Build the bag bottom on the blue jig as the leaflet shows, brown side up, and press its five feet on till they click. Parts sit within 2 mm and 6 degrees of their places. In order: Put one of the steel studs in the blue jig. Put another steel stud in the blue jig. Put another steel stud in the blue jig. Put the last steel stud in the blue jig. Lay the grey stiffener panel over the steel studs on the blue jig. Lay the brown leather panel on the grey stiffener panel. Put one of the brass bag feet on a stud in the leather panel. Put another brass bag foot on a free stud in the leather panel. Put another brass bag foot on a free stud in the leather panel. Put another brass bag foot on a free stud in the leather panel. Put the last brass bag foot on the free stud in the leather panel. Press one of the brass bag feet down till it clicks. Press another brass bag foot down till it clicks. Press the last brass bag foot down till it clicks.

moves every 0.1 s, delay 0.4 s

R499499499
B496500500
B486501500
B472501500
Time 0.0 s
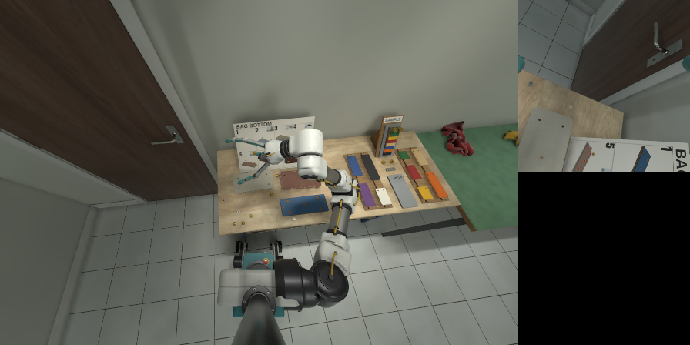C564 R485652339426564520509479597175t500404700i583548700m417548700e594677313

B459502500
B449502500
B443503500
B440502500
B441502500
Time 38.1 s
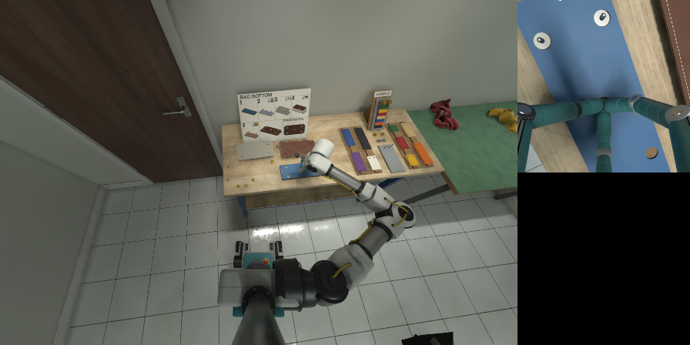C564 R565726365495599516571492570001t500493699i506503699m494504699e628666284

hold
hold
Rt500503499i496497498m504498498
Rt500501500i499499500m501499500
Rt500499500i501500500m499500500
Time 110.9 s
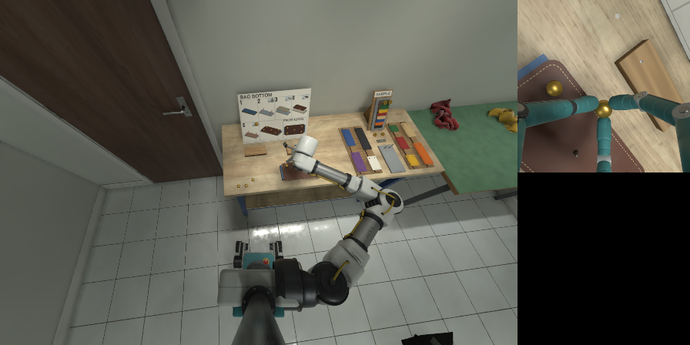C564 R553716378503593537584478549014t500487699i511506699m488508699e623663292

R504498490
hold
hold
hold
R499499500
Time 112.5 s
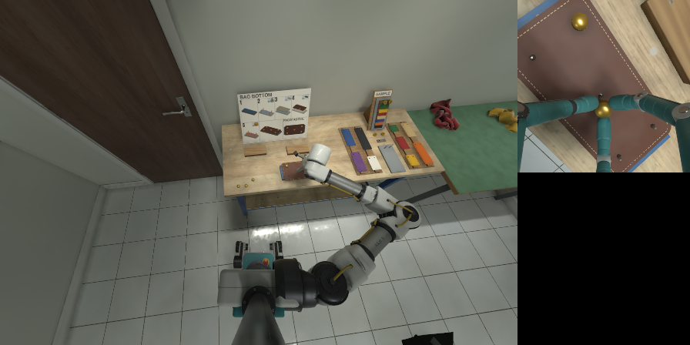C564 R565719364503596527586483549014t500487699i511506699m488507699e629662283

R499505501493500501500
R499504500496500500500
R499503499498500500500
hold
hold
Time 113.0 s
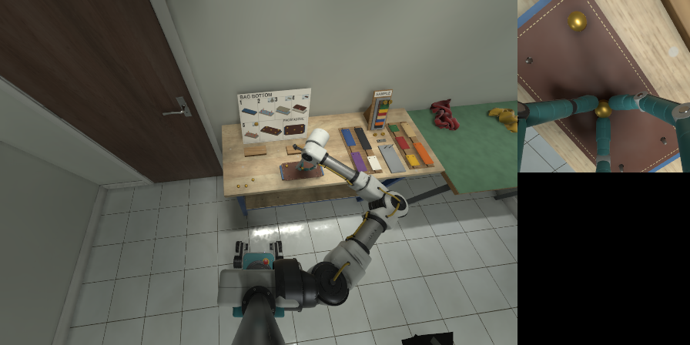C564 R565723365501600504586497551014t500487699i511506699m488507699e622662292

hold
hold
Rt500503499i496498499m503498499
Rt500501500i500500501m500500501
Rt500499500i501500500m499500500
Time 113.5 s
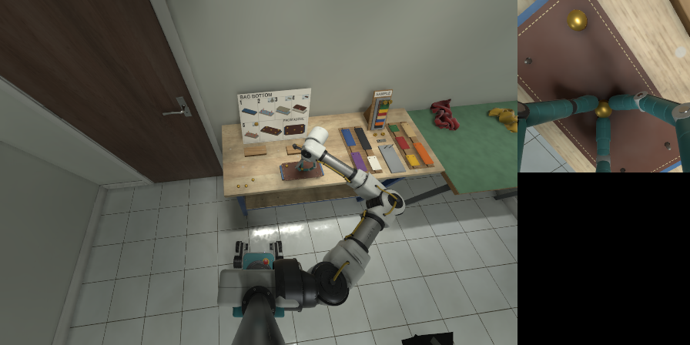C564 R565725365500600500586500551014t500487699i511506699m488507699e621663294

Rt500498500i501500500m499501500
Rt500497500i502501499m498501499
Rt500497500i503501500
Rt500496500i504502500m497502500
Ri503502500m499501500
Rm499501500
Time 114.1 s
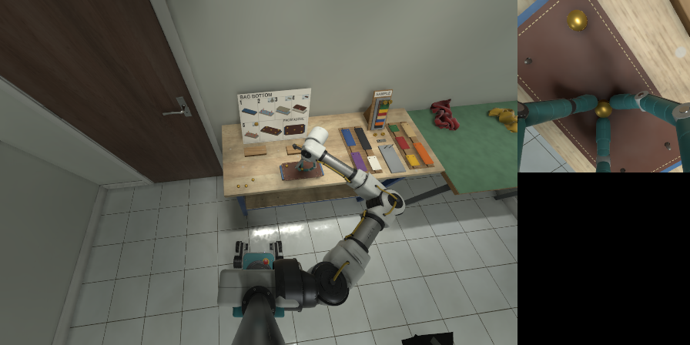C564 R565725365500600500586500551017t500485700i512507700m486508700e621663294

hold
R499497499
R499493499
R497487498502499500500
R494480497504497500500
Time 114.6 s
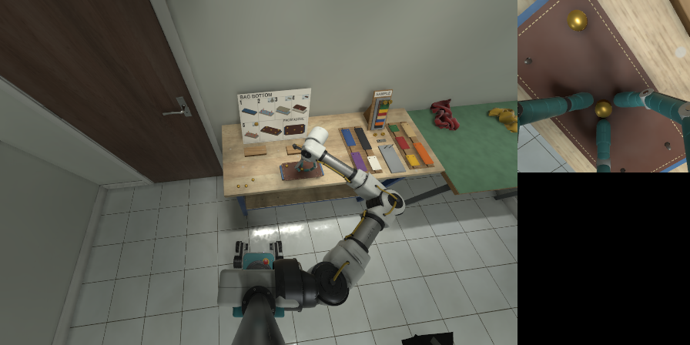C564 R565725365500600500586500551026t500481700i516510700m483509699e621663294

R484475492506496501500e504491496
R468473487508494502500e502492498
R453477481511492502500e500494500
R442484477514490502500e497500503
R437490475515489502500e494504506
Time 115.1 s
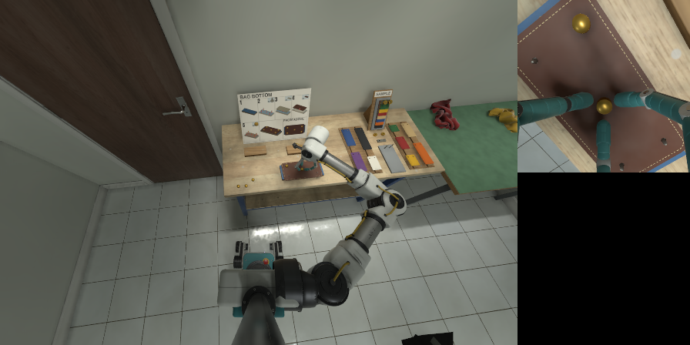C564 R564722365500600502585499552026t500481700i516510700m483510699e622662293

R435495474515488502500e490507510
R434497475514487501500e485508515
R434498475512486501500e479508520
R433498475509487501500e473508524
R434498476506488501500e468507527
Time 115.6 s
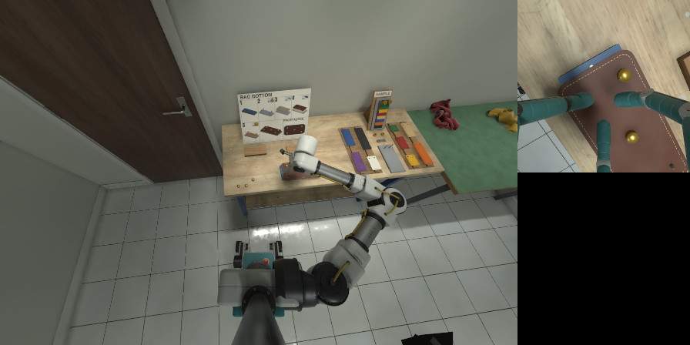C564 R544714359497598520578490562026t500481700i516510700m483510699e621660295

R436498477504489501500e464506528
R439498478502490502500e464505526
R447498481501492503500e469504521
R458498485501493503500
R472498490
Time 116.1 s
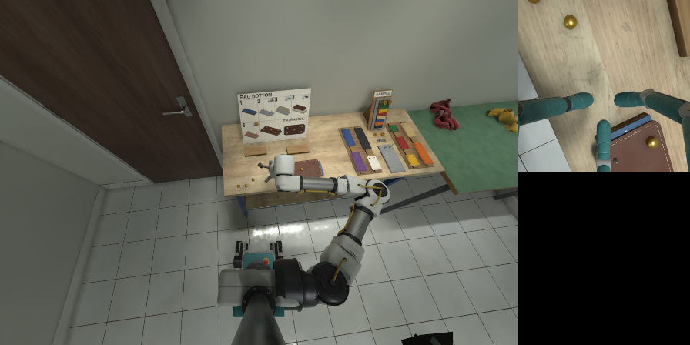C564 R517713351491594532566481573026t500481700i516510700m483510699e611663304

R485499494501497501500
hold
hold
hold
R499499499
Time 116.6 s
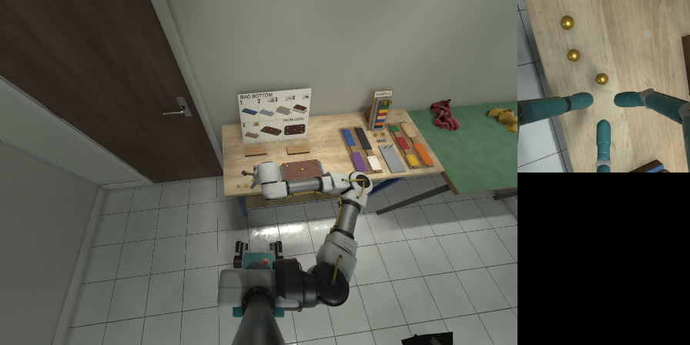C564 R499712345485593533559482579026t500481700i516510700m483510699e599664313

R498500500
R495505504498500499500
R492513510494500497500
R487524517490500495500
R485531522486500493500
R486533520483500492500
R489529516482501491500
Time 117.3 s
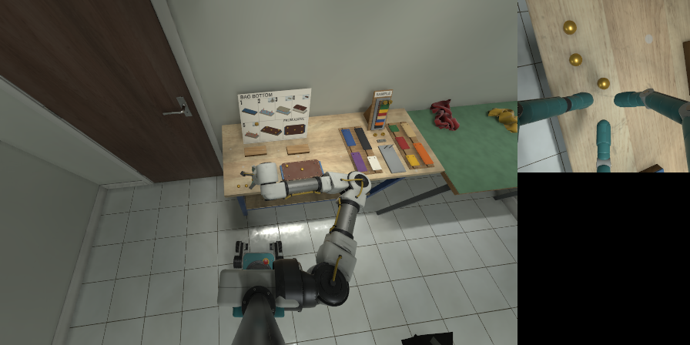C564 R497713345485593533558482579026t500481700i516510700m483510699e597664314

R493523509483501492500
R496517504486500494500
R497512501491500496500
R498508500
R499504500498500499500
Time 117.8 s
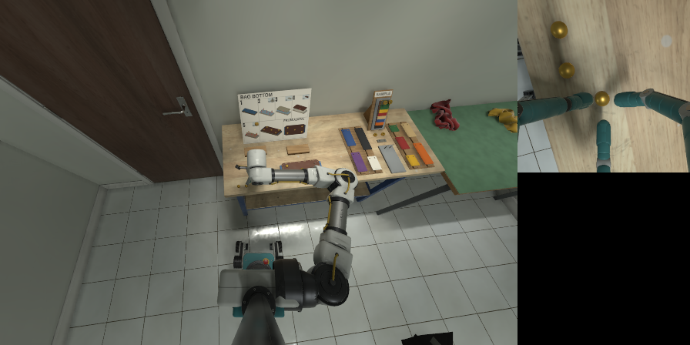C564 R493725351494599514557492582026t500481700i516510700m483510699e586667319

hold
R499500499
hold
hold
hold
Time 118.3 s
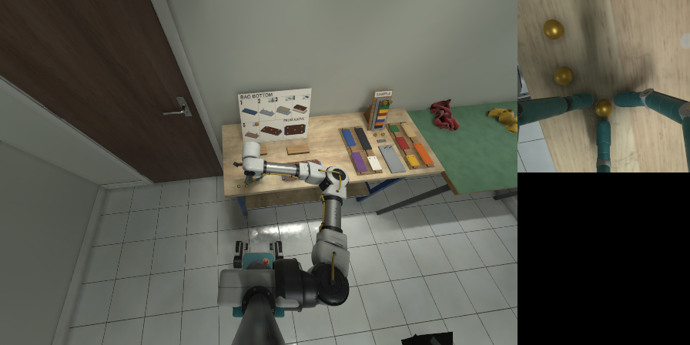C564 R493731351500600500557500582026t500481700i516510700m483510699e579668321

Rt500503500i497498500m502499500
R499500499t500505500i495497500m504498500
Rt500505500
Rt500505500i495497500m504498500
Rt500505500i495497500m504498500
Rt500501500i499499500m499500500
Rt500504498i494497497m505497498
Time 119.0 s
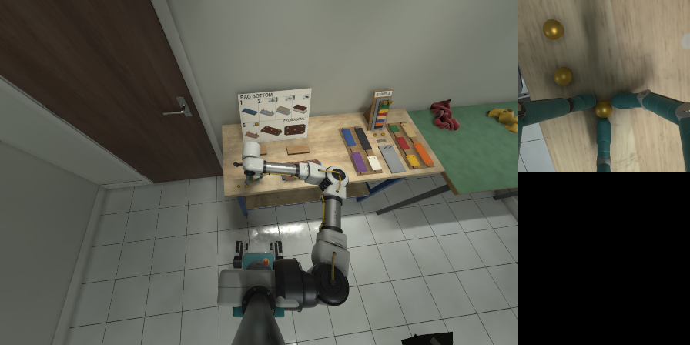C564 R493731351500600500557500582019t500484700i513508700m486508699e579668321

Rt500505498i492495497m508495497
Rt500506498
R499499499
R499496499i493496498
R500491499501500500500
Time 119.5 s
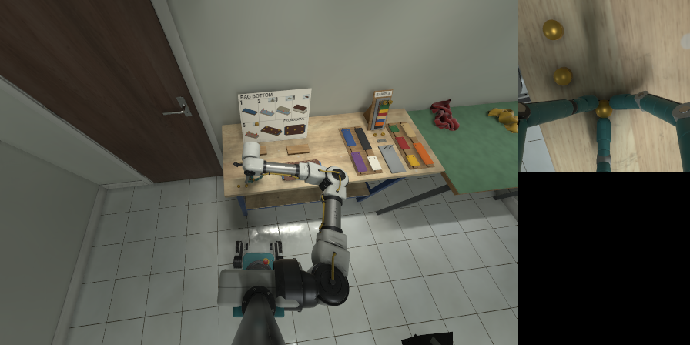C564 R493731352499600500557500582015t500487699i511507699m487508699e579668321

R501484499502501500500
R505477498503502501500e510487498
R518472497505502501500
R533469496508503501500
R547472495511504501500
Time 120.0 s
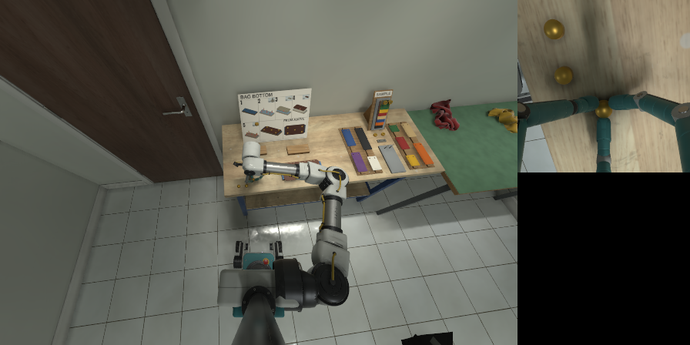C564 R493730351500600500557500582014t500488699i511506700m487508699e579668321

R557477495513505502500
R562484494513506502500
R564488494513506503500i493497497
R564490494512506502500e563498453
R564491494510505501500e559496450
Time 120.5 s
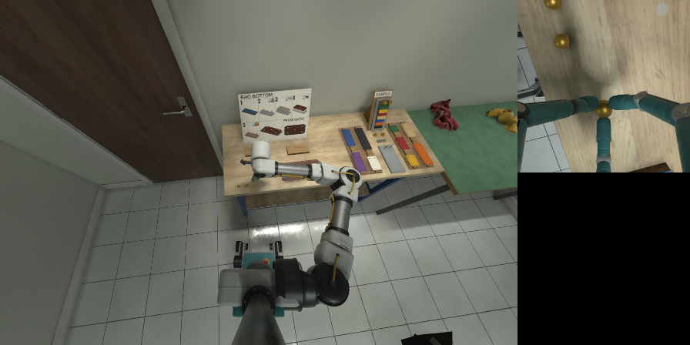C564 R505719351498599511561493579014t500488699i511506700m487508699e590663318

R560491495508505500500
R554492496505504499500
R543493497503503498500
R532494498501502498500
R519496498500502498500
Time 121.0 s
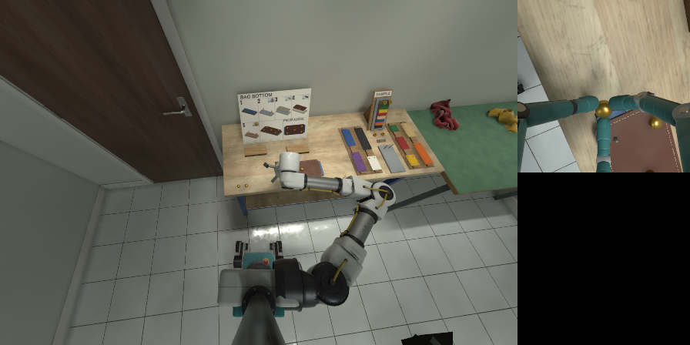C564 R530715351496596528567482572014t500488699i510507699m487507699e615662301

hold
hold
hold
R499499499500500500500
hold
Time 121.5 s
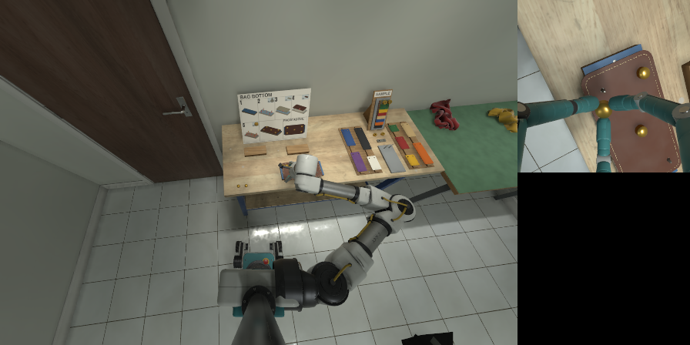C564 R545713350499595531570478568014t500488699i510507699m487507699e626661288

R498502502498500500500
R496508508494500500500
R495514513489500500500
R495517515485500500500
R495518514483500499500
R496517511483500499500i494497498m508495497
R497515508485500499500
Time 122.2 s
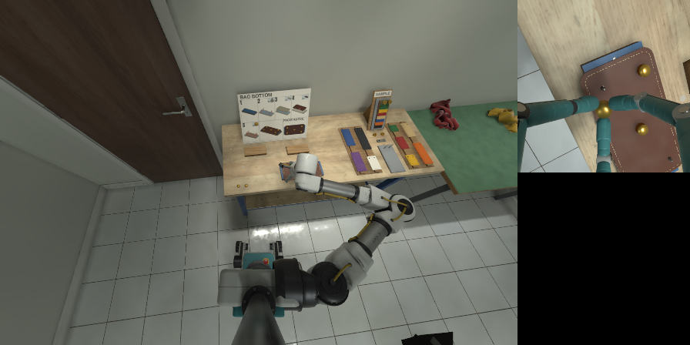C564 R546714351499596529570480569014t500488699i510507699m487507699e626661289

R498513505489500500500
R498510502493500500500
R499508500
R499505500e499499501
R499502499
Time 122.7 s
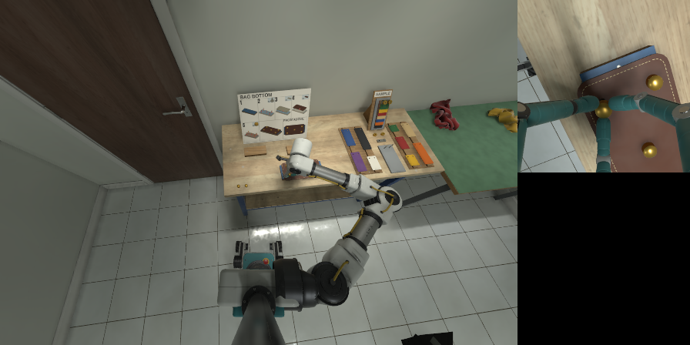C564 R545722355500600507570495571014t500488699i510507699m487507699e618662297

hold
hold
hold
Rt500504499i496498499m507497498
Rt500501500i499499500m502499500
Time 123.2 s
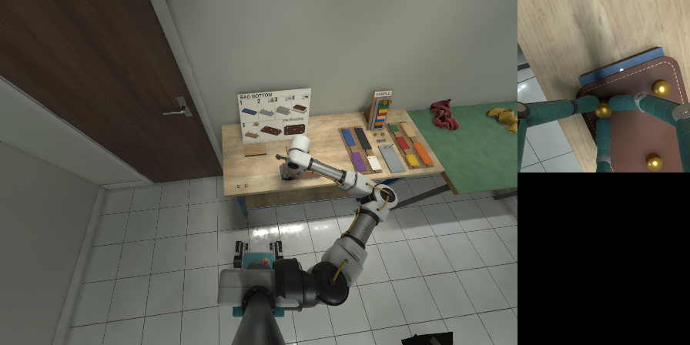C564 R544725355500600500570500572014t500488699i510507699m487507699e617663299

Rt500499500i501500500m499500500
Rt500499500i501501500m499500500
Rt500498500i501501500m498501500
Rt500497500i502501500m498501500
Rt500496500i503502500m497502500
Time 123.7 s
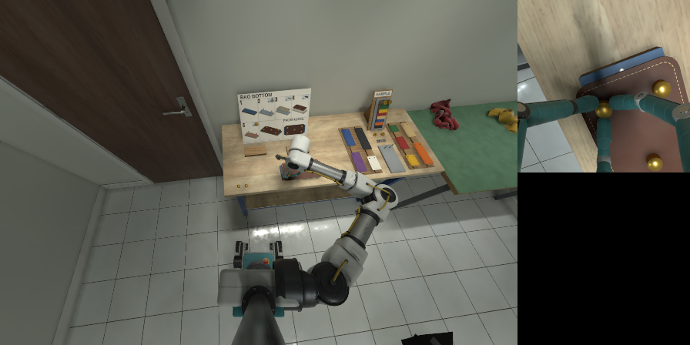C564 R544725355500600501570500572015t500487700i511507700m486508700e617662299

Rt500496500i504502500m498501500
hold
Rm501500500
R499498499
R499495499
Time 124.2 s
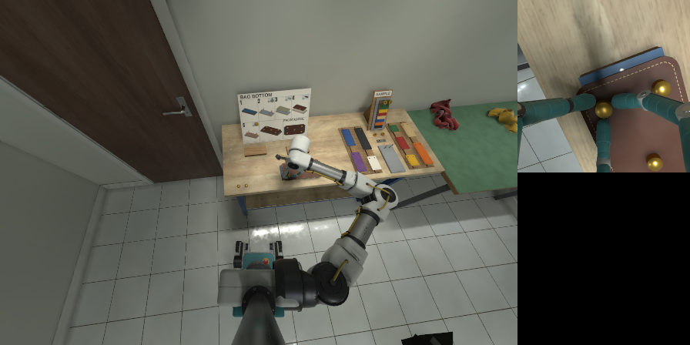C564 R544725355500600501570500572022t500483700i514508700m484509700e617662299

R498490499
R496483498501499500500
R490477496503497501500
R476474490507496502500
R460474483510495503500
R447480478513493504500
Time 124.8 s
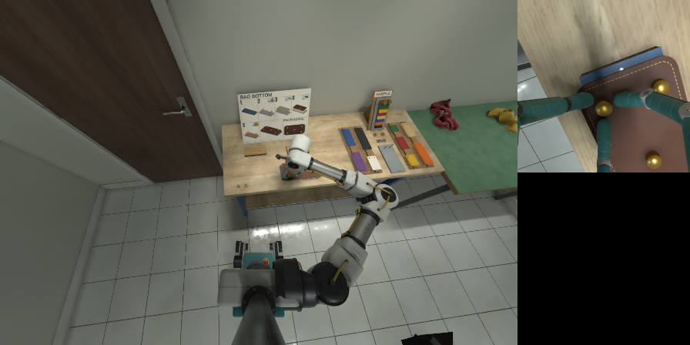C564 R544724355500600501570500572026t500481700i516510700m484510700e617662299

R439486475515492504500
R436493473515491504500e481505516
R435496473514491504500e476506519
R434497473511490504500e470506522
R434497474508491504500e463506525
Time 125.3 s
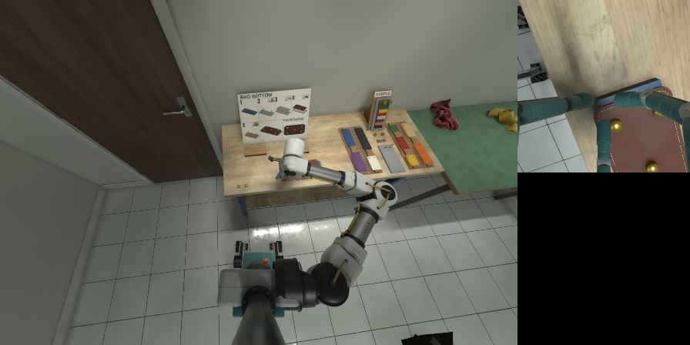C564 R531715351496599513565493576026t500481700i516510700m484510700e615660301

R437497476504492504500e461505524
R443497479502493504500e463504521
R453497483500494503500
R465498487
R478499492
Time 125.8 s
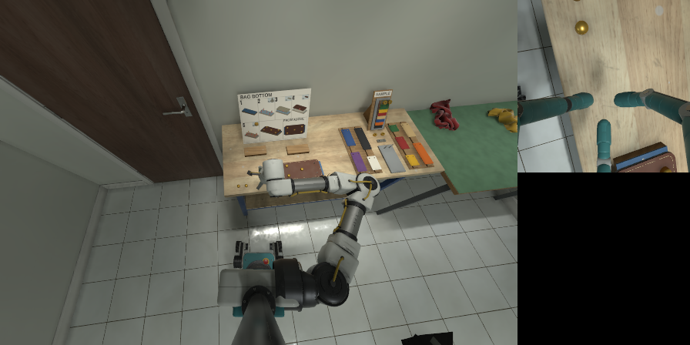C564 R507713343489596528556483581026t500481700i516510700m484510700e603662310

R489499495500499501500
hold
hold
hold
hold
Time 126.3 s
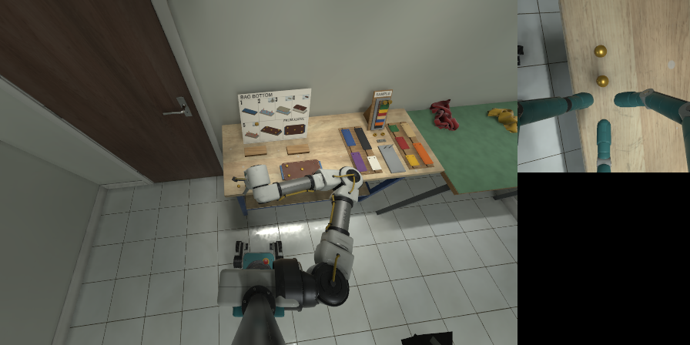C564 R489712337484595528551484585026t500481700i516510700m484510700e590662318

hold
R496506504498500498500
R492515509495500497500
R486526515491500495500
R484534518488500493500
R485534516486500491500
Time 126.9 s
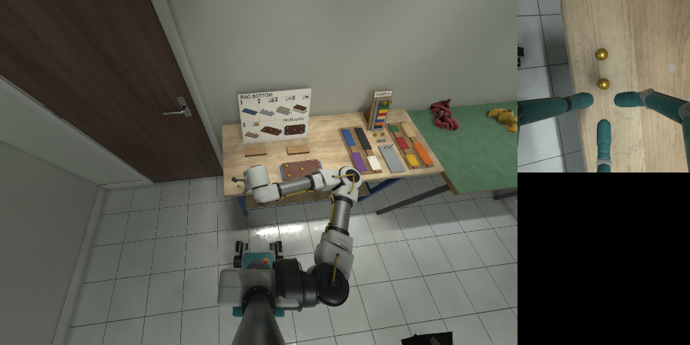C564 R488712336483595528551484585026t500481700i516510700m484510700e589663318

R489531512485500490500
R493524507487500491500
R496518503489500493500
R497512501493500496500
R499508500496500498500
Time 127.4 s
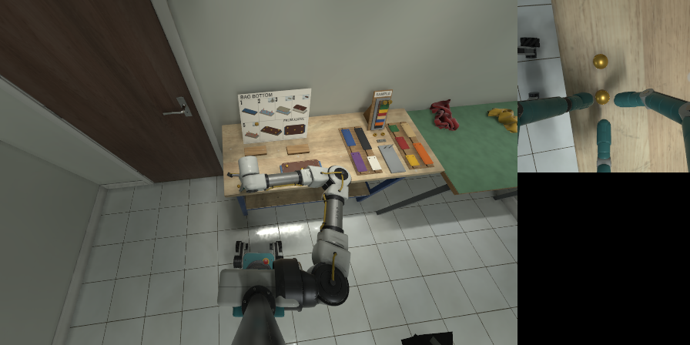C564 R484724342492599513550493587026t500481700i516510700m484510700e581666321

R499504499
hold
R499500499
hold
Rm499500500
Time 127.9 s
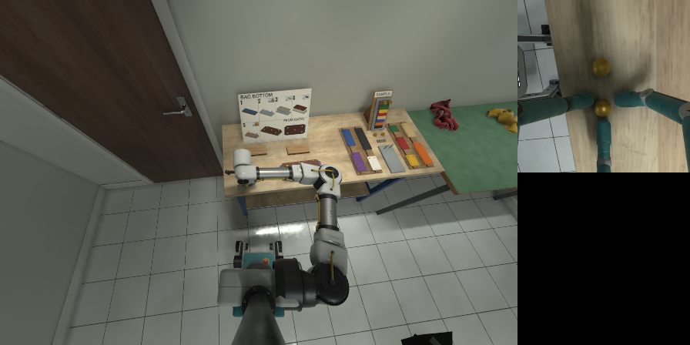C564 R484731342499600500549500587026t500481700i516510700m484510700e573668323

hold
Rt500505500i495497500m505497500
Rm504497500
Rt500505500i495497500m505497500
Rt500505500i495497500m505497500
Rt500501500i495497500
Rt500503499i495497498m505497498
Rt500506497i492495496m508496496
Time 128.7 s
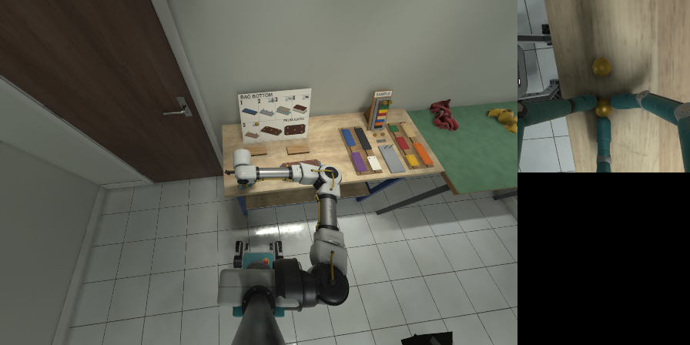C564 R483731342500600500549500587017t500485700i512508700m487508700e573668323

hold
R499498499m507496497
R499494499
R501487499501500500500t500505499
R503479499501501500500
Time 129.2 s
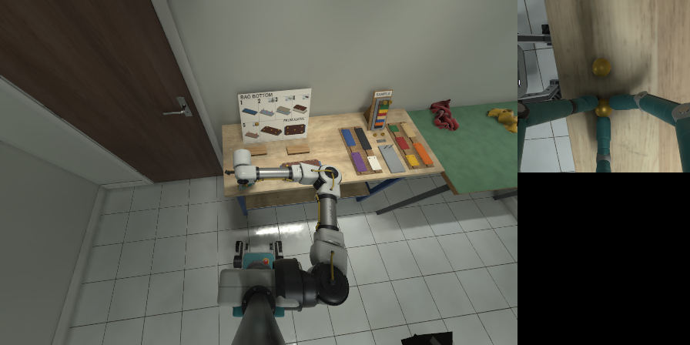C564 R483731342499600500549500587014t500487699i511507700m488507699e573668323

R514473500503502500500e516484498
R530470501505503500500e532483493
R546472503508504501500e549485486
R559479503511505503500e563492477
R565486503513506504500e572497468
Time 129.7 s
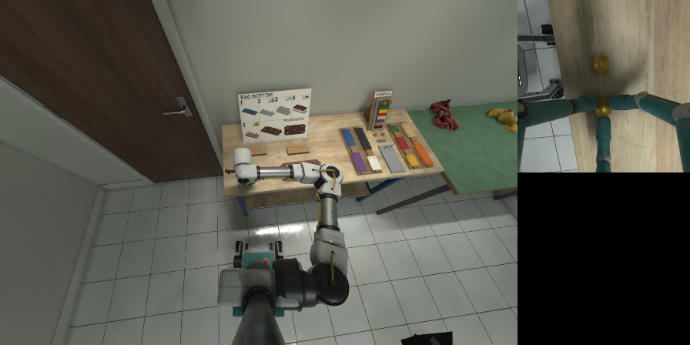C564 R484727342499600501550500587014t500487699i511507699m488507699e573667323

R568491503513507504500
R568493503512507503500
R568495504509508502500
R567495505507509501500
R567495506504510500500
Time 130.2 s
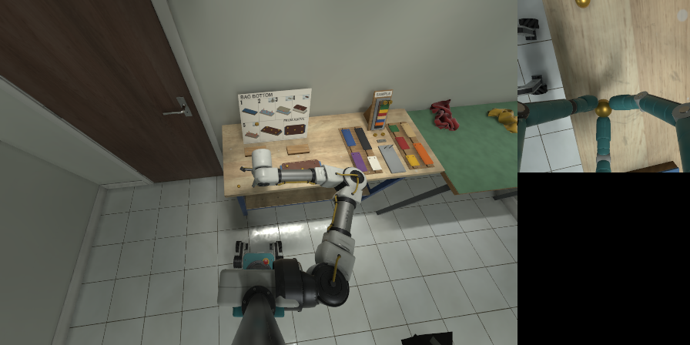C564 R505718345496599515555490583014t500487699i511507699m488507699e593661316

R566495506503510499500
R566495506502509498500e541493454
R566495505503509497500e538492453
R567495506503509496500e534492453
R567495505504508496500i494495498
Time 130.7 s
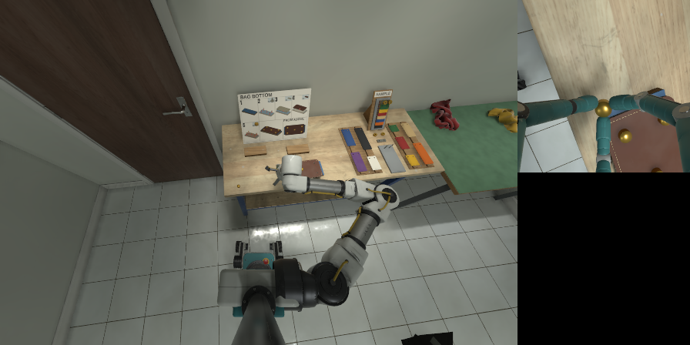C564 R532716348496596526565483574014t500487699i511507699m488507699e617662298

R567495505505507496500
R565495505506506495500
R561495505507506495500
R553496504506505495500
R541497503506504496500
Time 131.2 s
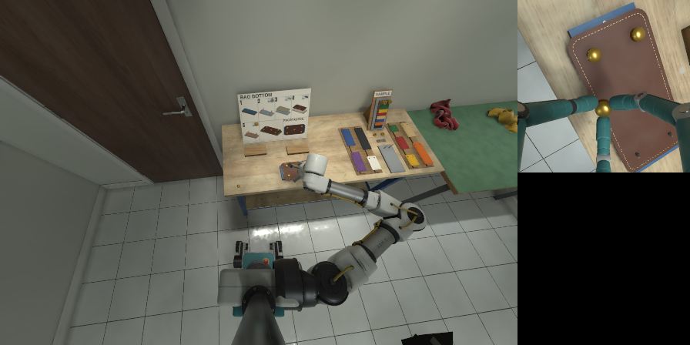C564 R560715351503595530573477564014t500487699i511506700m488507699e632660280

R528497501505503497500
hold
Rt500506498i493495497m506497498
hold
hold
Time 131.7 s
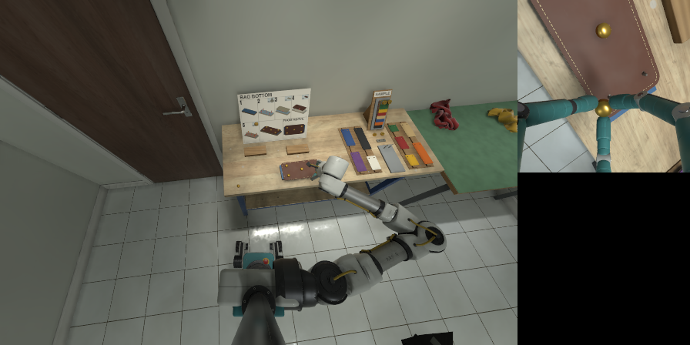C564 R583714354511592538576468557014t500487699i511506700m488507699e639658263

R500503504497500501500
R501507510493500502500
R501511515488500503500
R501513518484500504500
R501514517482500505500e487500531
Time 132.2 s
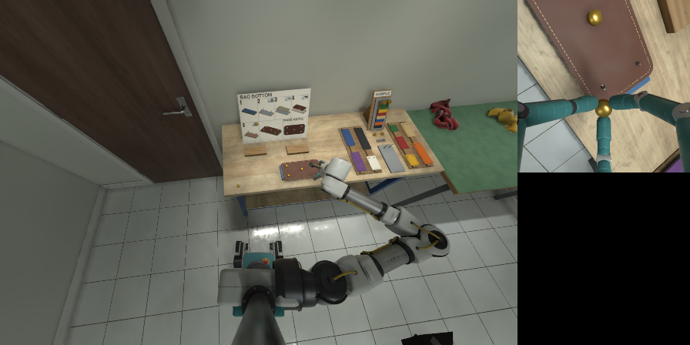C564 R586714354512591539576466555014t500487699i511506700m488507699e641658260

R501514515481500506500
R501513511482500506500
R500511508483500505500i493496497m505496498
R500509504487500504500
R499507502491500502500
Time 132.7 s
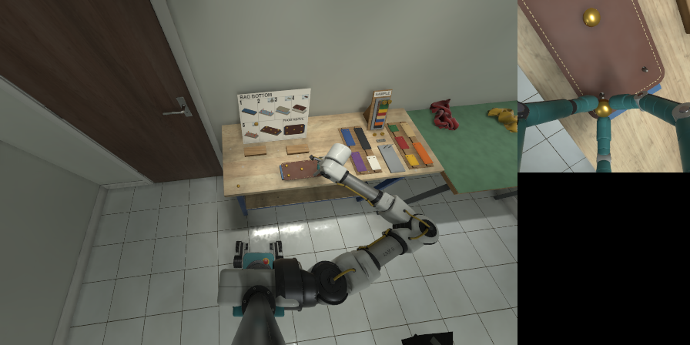C564 R587720359507598521578482560014t500487699i511506700m488507699e637659269

R499505500495500501500
R499504499
hold
hold
hold
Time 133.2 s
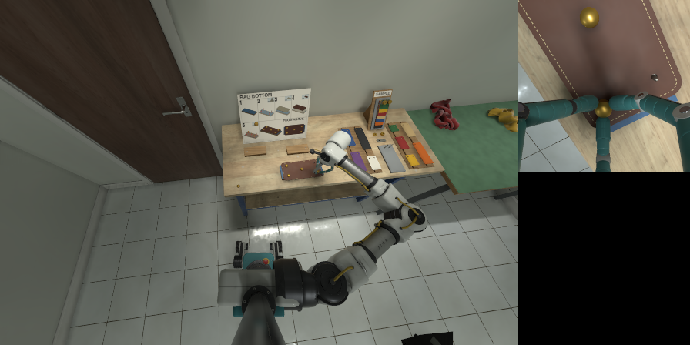C564 R587724360500600501578499562014t500487699i511507699m488506699e632659279

hold
Rt500503499i497497499m503498499
Rt500501500i500500501m500500501
Rt500499500i501501500m499500500
Rt500498500i501501500m499501500
Rt500497500i502501499m498501499
Rt500497500i502501500m498501500
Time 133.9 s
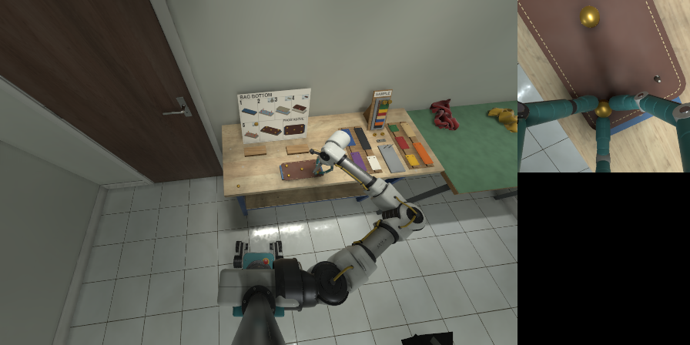C564 R587726360500600500578500562014t500487699i511507699m488506699e631660280

Rt500497500i504502500m498502500
Rt500498500i503501500
Rm499501500
Rt500499500i501500500
R499496499
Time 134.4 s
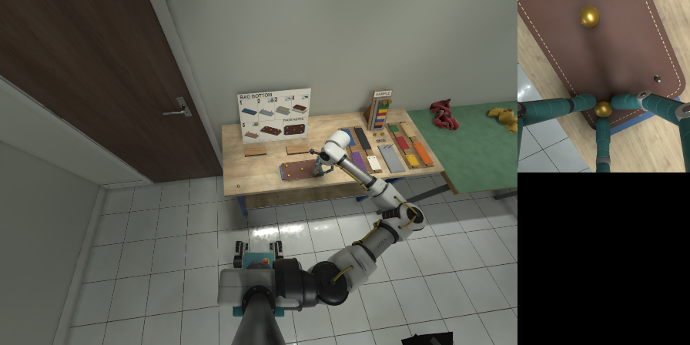C564 R587725360500600500578500562020t500483699i513509699m485508699e631660280

R499492499
R496486498501499500500
R492478497502498500500
R480474494503497501500
R463474489505496502500
R446479484508495502500e498495504
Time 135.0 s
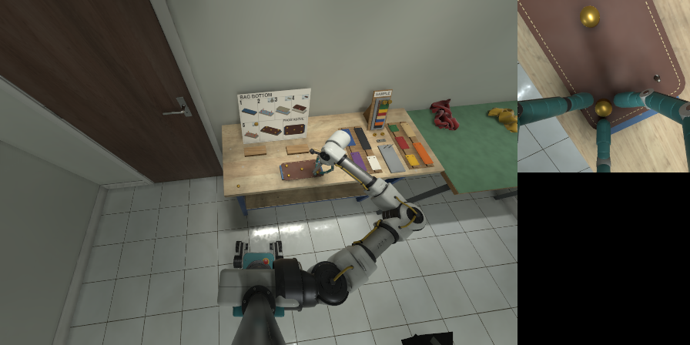C564 R587725360500600500578500562025t500481699i516510699m484509699e631660280

R435485481511494501500e497498505
R431491479513493500500e495501508
R429496478514492499500e492504512
R429498478513491499500
R428499479510490500500
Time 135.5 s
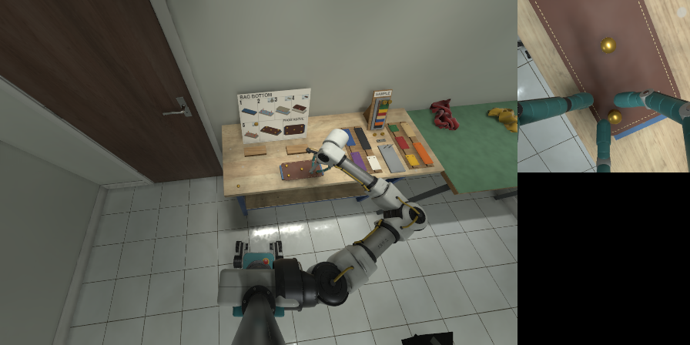C564 R579717359499600504576498565025t500481699i516510699m484509699e631658281

R428498480507490500500
R429499480504489501500
R429498481502489502500e466503536
R430498481501489502500e464502536
R430498481501489503500e460502535
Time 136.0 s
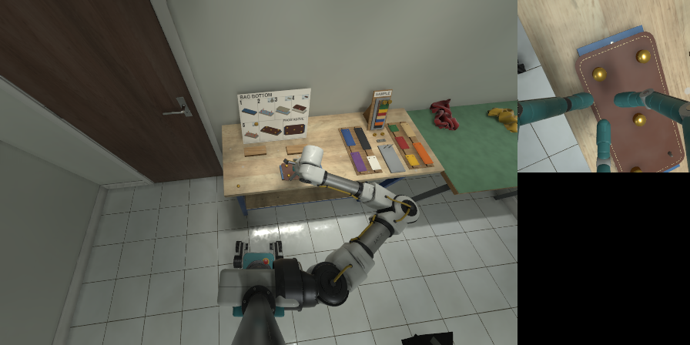C564 R548714352499597523567484572025t500481699i516510699m484509699e626659288

R430499481502489504500e460505532
R430498481503490505500e459507529
R430499480504491506500e458508527
R432499481505493507500
R435499482505494507500
